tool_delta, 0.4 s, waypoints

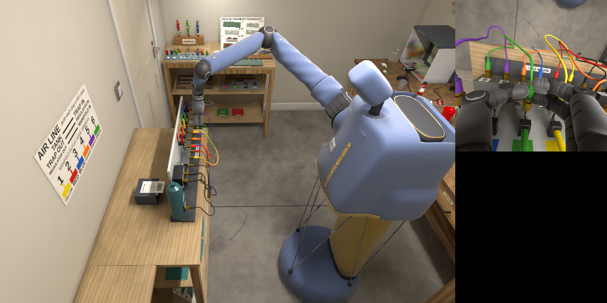R -177 1044 1323, -8 99 -9, 13 -8 -99, 3, tips 0 -15 158, 15 10 161, -15 11 161. Base. Camera 2076, 0 69 73, 100 0 0

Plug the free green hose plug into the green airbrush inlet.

R499501500500500501499t500497499i500507498m500506498 B500500500
